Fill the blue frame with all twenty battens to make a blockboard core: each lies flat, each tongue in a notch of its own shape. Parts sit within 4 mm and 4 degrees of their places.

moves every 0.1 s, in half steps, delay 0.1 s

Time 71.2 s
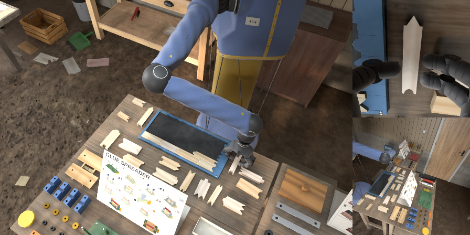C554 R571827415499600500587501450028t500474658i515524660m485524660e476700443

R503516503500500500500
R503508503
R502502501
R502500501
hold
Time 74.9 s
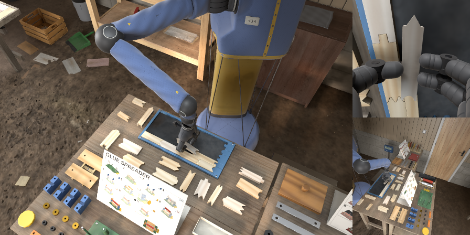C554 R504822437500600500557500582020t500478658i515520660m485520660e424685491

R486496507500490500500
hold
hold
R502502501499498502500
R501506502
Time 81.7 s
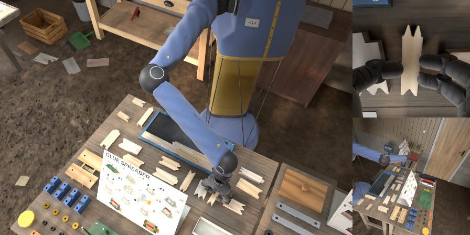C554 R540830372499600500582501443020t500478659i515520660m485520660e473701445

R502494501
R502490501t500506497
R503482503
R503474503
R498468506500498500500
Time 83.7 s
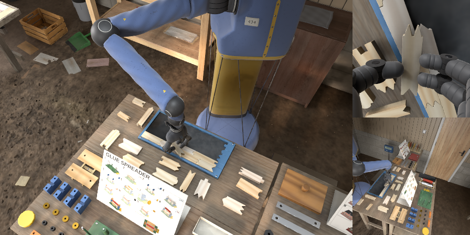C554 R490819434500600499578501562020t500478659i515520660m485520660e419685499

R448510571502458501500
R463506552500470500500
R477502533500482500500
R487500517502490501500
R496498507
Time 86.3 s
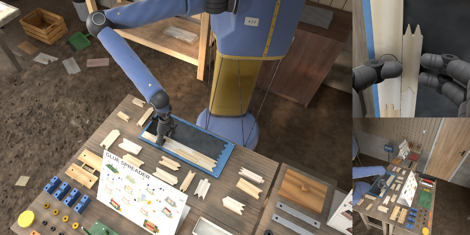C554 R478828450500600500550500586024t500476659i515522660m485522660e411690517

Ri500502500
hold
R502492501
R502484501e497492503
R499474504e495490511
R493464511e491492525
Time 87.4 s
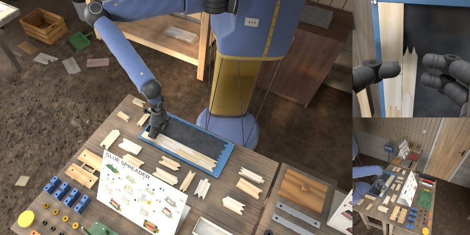C554 R463819460500600499552500585029t500474659i515525660m485525661e404689543

R386502577499506502500
R386504575501506502500
R387506573501504502500
R394508571499504502500e508526614
R407508562499504502500
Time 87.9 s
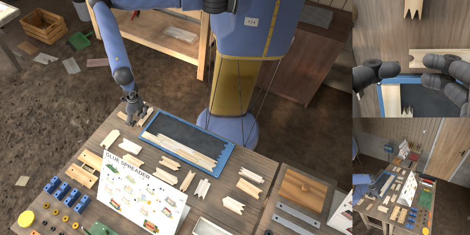C554 R434820479500600500555500583029t500474659i515525660m485525661e402693574

R424506550
R446504537501502502500e506498541
R467502524e502492521
R484498512499502502500e500488506
R495496505e501498504
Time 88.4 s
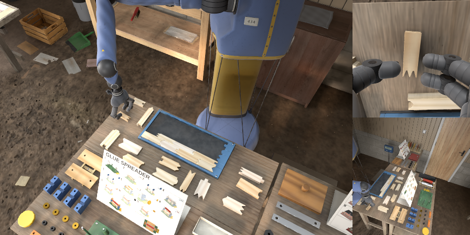C554 R415823491500600500557500582029t500474659i515525660m485525661e404696591

hold
hold
R503498503
hold
hold
hold
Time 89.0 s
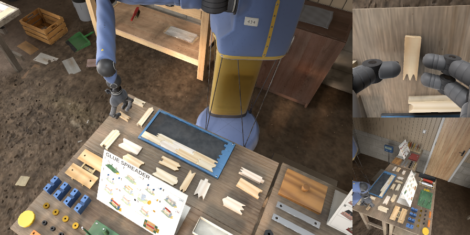C554 R414823492500600499558501582029t500474659i515525660m485525661e404696592

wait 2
R504504501
R503512503
R503520503500502500500
R503524503
R502520501
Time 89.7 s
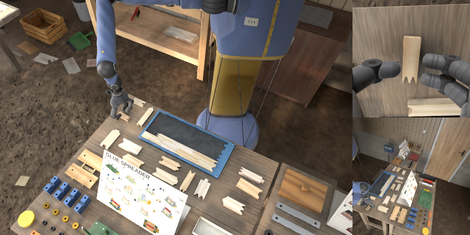C554 R414826492500600500558500581029t500474659i515525660m485525661e404695590

R502514501
R501508502
R501502502
hold
hold
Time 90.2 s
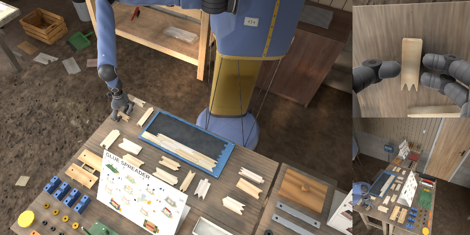C554 R414830492500600499558501581029t500474659i515525660m485525661e404695588

Rt500506500i500495500m500495500
hold
Rt500505500i500495500m500494500
Rt500503500i500495500m500494500
Rt500499499i500499499m500499499
Rt500502498i500497498m500497498
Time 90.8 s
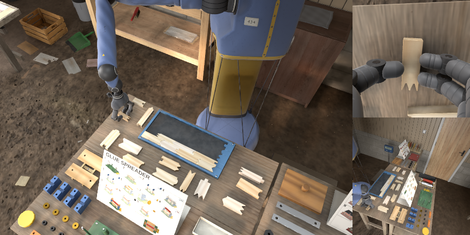C554 R414830492500600499558501581020t500478660i515520661m485520661e404695589

Rt500505496i500496497m500496497
hold
Rt500507497i500495498m500495498
hold
hold
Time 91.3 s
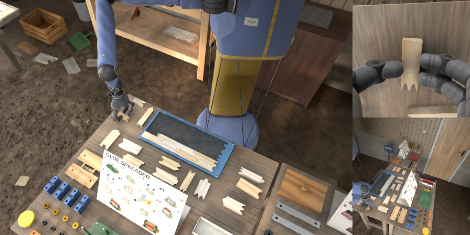C554 R414830492500600499558501581020t500478659i515520660m485520660e404695588

R501492502
R501486502
R503478503
R504472501
R507466496
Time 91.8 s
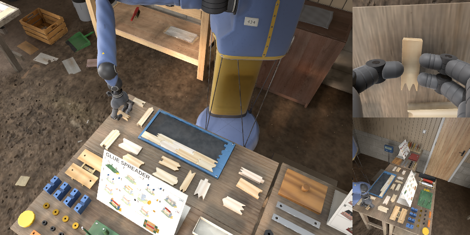C554 R414826492500600499558501581020t500478659i515520660m485520661e404695590

R517464492
R537468479500498500500
R557472464502496501500
R578480449502494501500
R593488440500494500500
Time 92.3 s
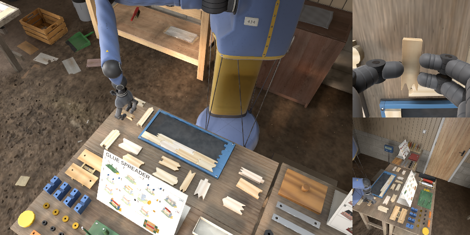C554 R424819485499600499557501582020t500478659i515520660m485520661e403694586

R600498438500494500500
R595508441501494498500
R587510447501494498500
R575508454500494500500
R559506466e504494431
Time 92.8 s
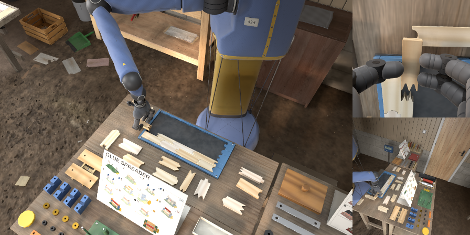C554 R451821467499600500551501586020t500478659i515520660m485520661e402692553

R541504478499498498500e504492454
R522500487499498498500
R510498494
R504496499
hold
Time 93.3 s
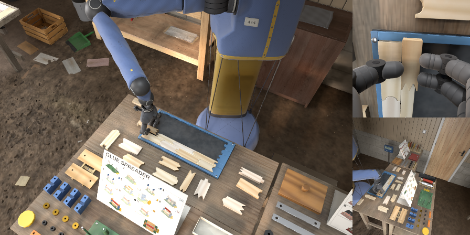C554 R456822463500600500550500586020t500478659i515520660m485520661e403691546

hold
R502500501
R502504501
R501508502
R501510502
R504504499
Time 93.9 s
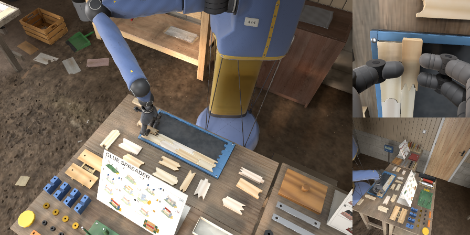C554 R456825463500600500550500586020t500478659i515520660m485520661e403691545

R507498496
R510496494
R512496495
R509496498
R506498502
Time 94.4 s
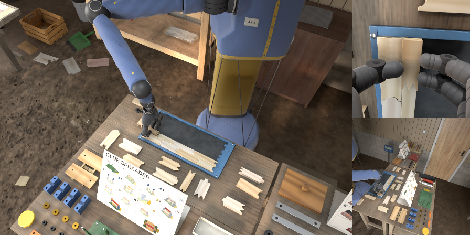C554 R458825462500600500550500586020t500478659i515520660m485520661e404691542

R504500501
R502502501
R501504502
R501506502
R501508502
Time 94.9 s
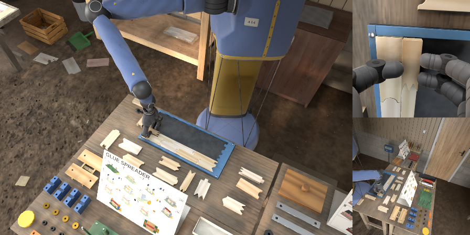C554 R458826462500600500550500586020t500478659i515520660m485520661e404691542

R501508502
hold
R502498501
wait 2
Rt500505497i500496498m500496498
Rt500502499i500499499m500499499
Rt500499500i500501500m500501500
Rt500498500i500502500m500502500
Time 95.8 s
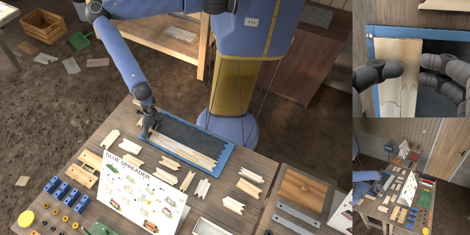C554 R458828462500600500550500586020t500478659i515520660m485520660e404692541

Rt500496500i500504500m500504500
Rt500497500i500503500
hold
hold
hold
hold
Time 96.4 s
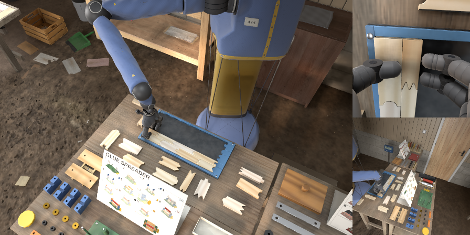C554 R458828462500600500550500586027t500475659i515524660m485524660e404692541

R501488502t500493500i500508500m500507500
R504478501t500488502i500512502m500512502
R507468496499504502500
R514462487499508502500i500506501m500506501
R533466463500520500500
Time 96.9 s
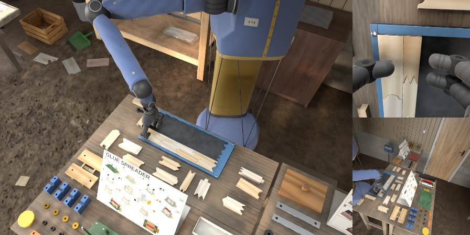C554 R459823461500600499552501585048t500464661i515534662m485535662e404691542

R552476439502532501500
R570486417502544501500e530488382
R585492401500552500500e542488366
R588496395500556500500e551498367
R588498395500556500500e555502372
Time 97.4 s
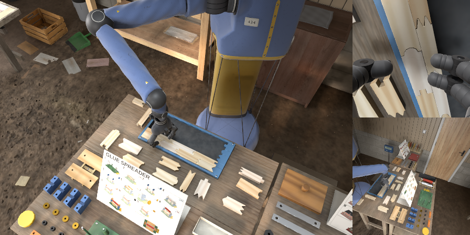C554 R479819437500600500584500555051t500462661i515536662m485536662e414688509

R588496395500556500500e563504376
R588496397498556499500e566508387
R588498397498558501500e573514389
R588500395498558501500e578520397
R586504397498554499500e579520405
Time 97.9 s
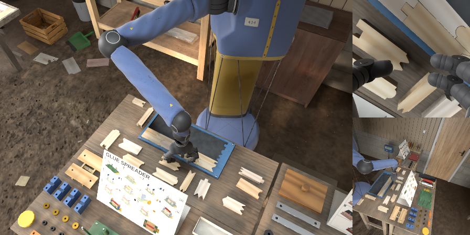C554 R501819409499600501600501507051t500462661i515536662m485536662e430689482

R582506402498552499500
R575508413498548501500
R564508424498542501500
R549504443498532499500
R535502462498522499500
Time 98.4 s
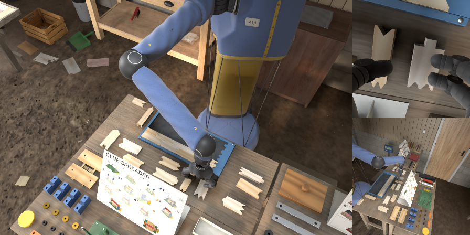C554 R521822384500600501592501462051t500462661i515536662m485536662e452695459

R518498478498512501500
R509498490498506501500
R504498499498502499500
Re500496500
hold
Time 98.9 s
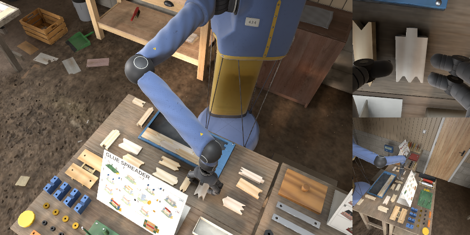C554 R525823380500600501589500454051t500462661i515536662m485536662e458697454

R502496501
hold
R502504501
R501512502500498500500
R501518502
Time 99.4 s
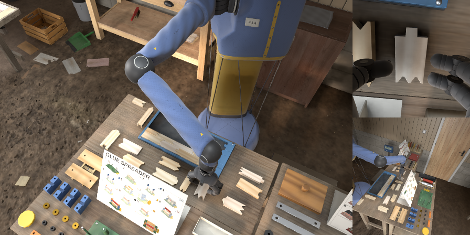C554 R525824379500600501589500455051t500462661i515536662m485536662e459697454

R502522501500498500500
R502520501
R501516502
R501508502
R501502502
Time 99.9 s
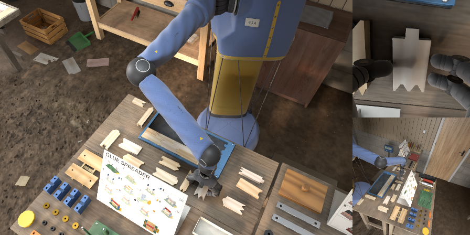C554 R525830379500600501589500455051t500462661i515536662m485536662e460700453

hold
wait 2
Rt500506498i500495498m500495498
hold
hold
Rt500497500i500499499m500499499
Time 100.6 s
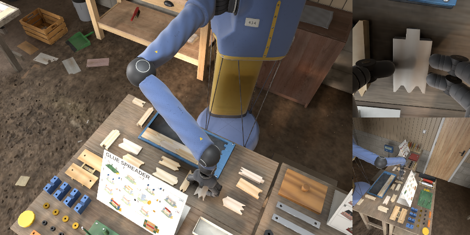C554 R525830379500600501589500455044t500466660i515533661m485533661e460700453

Rt500500499i500497499m500497499
Rt500503499i500495499m500496499
Rt500505498i500495498m500495498
hold
Rt500506497i500495498m500495498
hold
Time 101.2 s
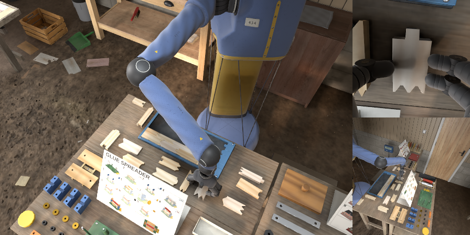C554 R525830379500600501589500455044t500465660i515531660m485531660e460700453

R503494503
R503488503
R501482502
R501476502
R503470505500496500500
R506466510500492500500
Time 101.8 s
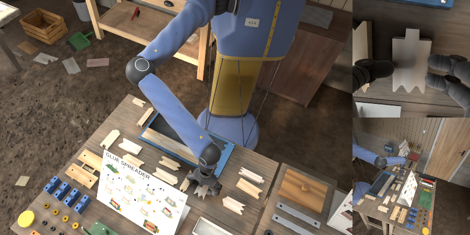C554 R525827379500600501589500455044t500465659i515531660m485531660e459699454

R509466527500478500500
R514468554500454500500e479470515
R520474580500432500500
R527484600500414500500
R528496609500406500500
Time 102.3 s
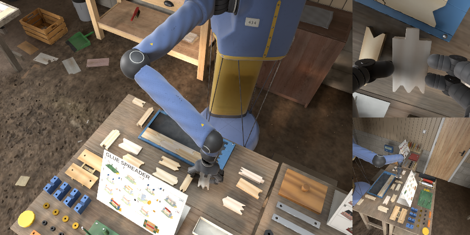C554 R528819391500600500599500489044t500465659i515531660m485531660e453692457

R531506614502402501500e481488516
R528510603502410501500e487488509
R525510592502420501500
R521508576502434499500
R516506556502452499500
